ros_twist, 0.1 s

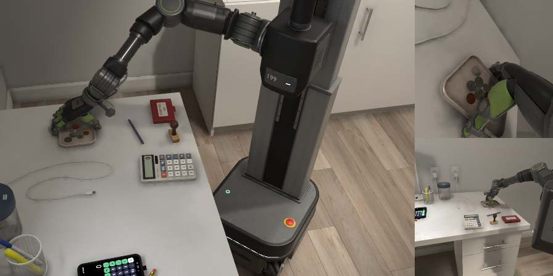R 517 -497 6, -10 -7 -99, 71 -70 -2, 83, tips 16 -18 107, 25 115 100, 7 117 105, -12 117 100, -32 110 81. Camera 1327 391 1107, -64 -33 -69, -52 85 7

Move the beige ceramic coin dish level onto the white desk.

twist: {linear: {x: 0.002, y: -0.003, z: -0.010}, angular: {x: 0.00, y: 0.00, z: 0.00}}
gripper: {position: 0.083}
thumb: {thumb_x: -0.001, thumb_y: 0.030, thumb_z: 0.005}
index: {index_x: 0.000, index_y: -0.030, index_z: 0.020}
middle: {middle_x: 0.001, middle_y: -0.031, middle_z: 0.022}
ring: {ring_x: 0.000, ring_y: -0.025, ring_z: 0.020}
little: {little_x: 0.006, little_y: -0.028, little_z: 0.024}
